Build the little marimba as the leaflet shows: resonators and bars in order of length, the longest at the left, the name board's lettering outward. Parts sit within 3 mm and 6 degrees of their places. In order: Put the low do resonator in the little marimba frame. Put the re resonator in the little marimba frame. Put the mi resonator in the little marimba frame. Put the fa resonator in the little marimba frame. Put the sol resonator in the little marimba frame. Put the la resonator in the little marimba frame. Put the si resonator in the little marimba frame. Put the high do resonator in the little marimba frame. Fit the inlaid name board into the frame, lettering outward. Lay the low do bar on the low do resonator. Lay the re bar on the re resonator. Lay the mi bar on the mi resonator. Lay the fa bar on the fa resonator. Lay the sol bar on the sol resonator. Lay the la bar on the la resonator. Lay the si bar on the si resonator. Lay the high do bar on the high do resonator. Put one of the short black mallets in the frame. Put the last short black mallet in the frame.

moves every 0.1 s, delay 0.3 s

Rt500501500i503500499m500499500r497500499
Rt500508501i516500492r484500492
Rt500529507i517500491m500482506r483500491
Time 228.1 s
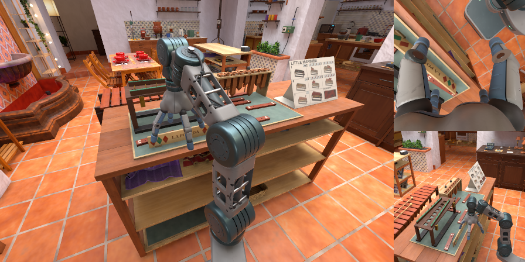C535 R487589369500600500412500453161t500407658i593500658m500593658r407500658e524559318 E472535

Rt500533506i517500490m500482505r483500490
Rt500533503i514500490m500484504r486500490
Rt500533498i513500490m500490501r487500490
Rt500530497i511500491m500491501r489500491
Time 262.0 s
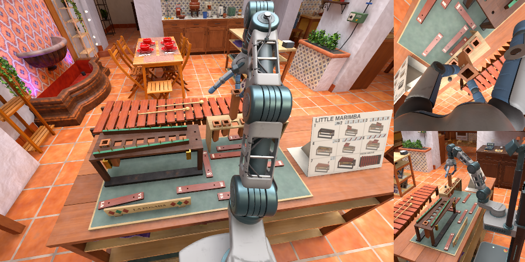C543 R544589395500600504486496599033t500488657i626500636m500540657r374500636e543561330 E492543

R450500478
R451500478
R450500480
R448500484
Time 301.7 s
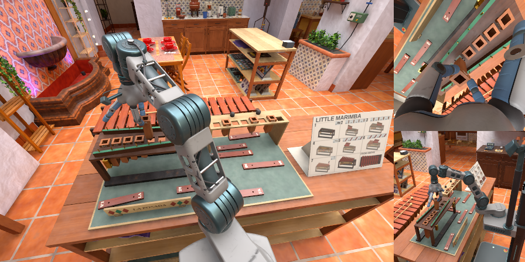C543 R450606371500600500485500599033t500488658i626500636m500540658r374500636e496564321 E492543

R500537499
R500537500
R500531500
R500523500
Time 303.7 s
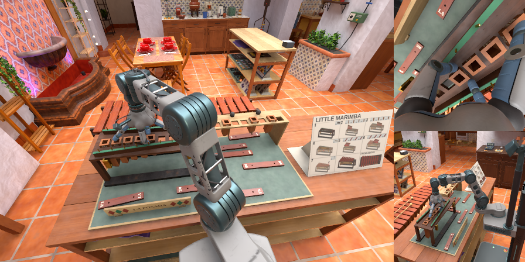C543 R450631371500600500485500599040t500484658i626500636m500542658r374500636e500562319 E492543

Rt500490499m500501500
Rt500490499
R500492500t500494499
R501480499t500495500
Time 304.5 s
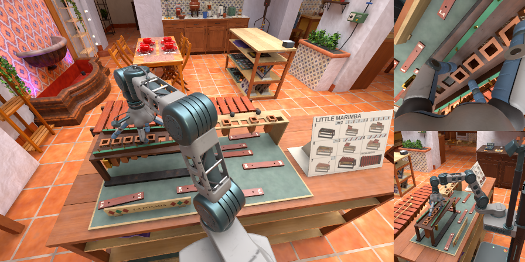C543 R450624371500600500485500599047t500479657i626500636m500545658r374500636e500562319 E492543

R546497512
R551500513t500501500
R553500513
R553500513
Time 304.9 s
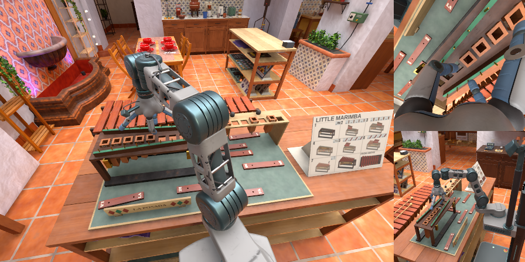C543 R464618375500600500485500599042t500484657i626500636m500545657r374500636e509559318 E492543

R554500513
R554500513
R553500513
R553500514e525499504
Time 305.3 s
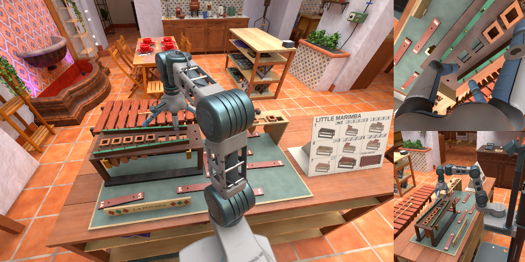C543 R487618380500600500485500599042t500484658i626500636m500545657r374500636e521557316 E492543

R553500514
R553499514
R553499513
R553500513
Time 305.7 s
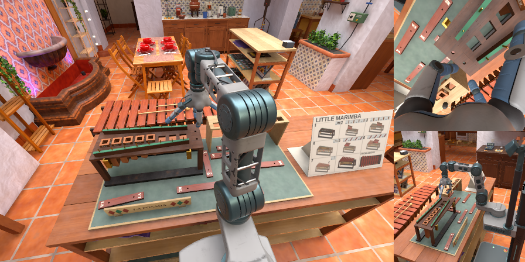C543 R510619386500600500485500599042t500484658i626500636m500545657r374500636e532557317 E492543

R553501513
R553500513
R553500513
R553500514
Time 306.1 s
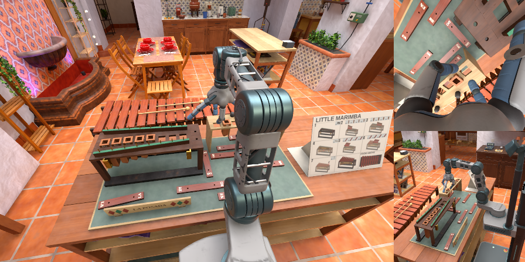C543 R532618392500600500485500599042t500484658i626500636m500545657r374500636e540558320 E492543

R553500514
R552500514
R553500513
R553500514
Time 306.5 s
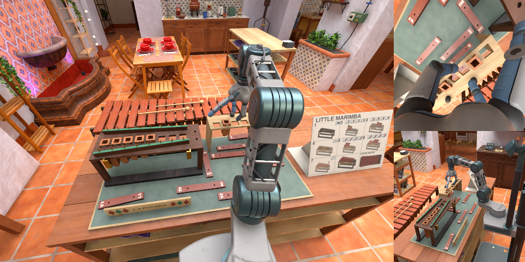C543 R555618398500600500485500599042t500484658i626500636m500545657r374500636e550560326 E492543

R553499514
R552499514
R548503512
R542509510
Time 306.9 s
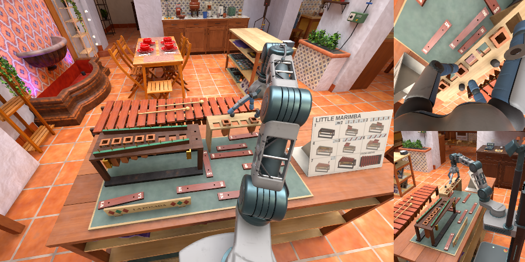C543 R578619404500600500485500599042t500484658i626500636m500545657r374500636e560565335 E492543

R530516507
R517522505
R506519502
R501509500
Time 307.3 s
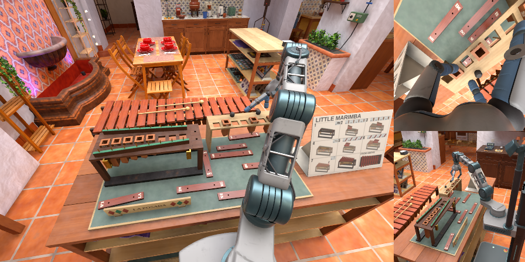C543 R595622408500600500485500599042t500484658i626500636m500545657r374500636e570572342 E492543

hold
hold
hold
R500506501
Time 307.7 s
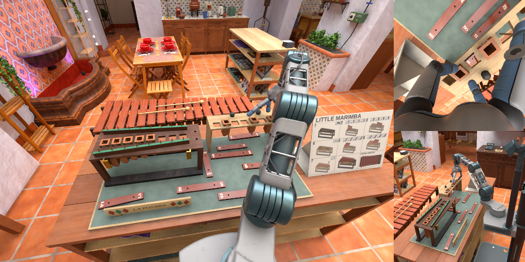C543 R597627408500600500485500599042t500484658i626500636m500545657r374500636e571572342 E492543

R500512501
R499515500
R499513500
R500507499
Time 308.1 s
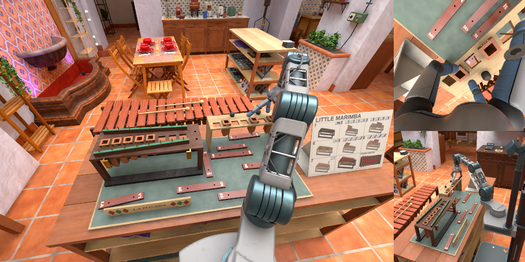C543 R597630409500600500485500599042t500484658i626500636m500545657r374500636e571572342 E492543

hold
hold
R500500500
hold
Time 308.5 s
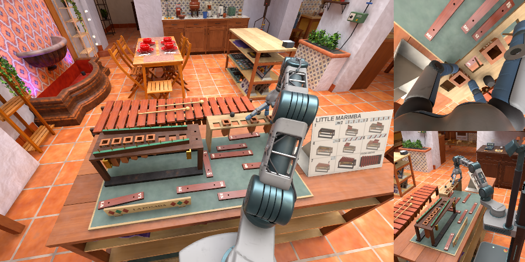C543 R597633409500600500485500599042t500484658i626500636m500545657r374500636e571572341 E492543

Rt500504500m500494500
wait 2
Rt500503500m500496500
Rt500504499m500494500
Rt500505498m500492500
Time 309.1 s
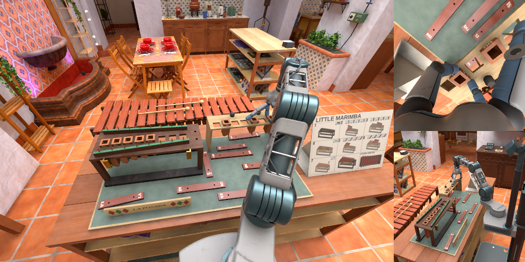C543 R597633409500600500485500599036t500487658i626500636m500541658r374500636e571572341 E492543

Rt500506497m500490499
Rm500488498
Rt500506496m500487496
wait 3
R500487500
